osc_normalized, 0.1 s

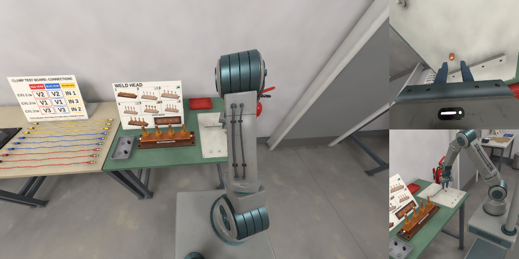R 541 -81 53, 18 -7 -98, 33 94 0, 30. Base. Head -2 50. Camera 1 147 679, 65 -3 -76, -4 -100 0

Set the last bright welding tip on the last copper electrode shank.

[-0.003, -0.005, -0.002, 0.014, 0.054, 0.095, 0.45, 0.000, 0.000, 0.000, 0.000, 0.000]
